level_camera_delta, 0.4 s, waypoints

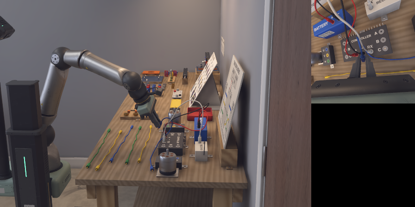R -1 553 1739, 44 87 24, -19 35 -92, 11. Base. Camera 670, 0 26 97, 100 2 0

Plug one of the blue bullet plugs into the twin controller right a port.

R562503445475467465489 B500500500
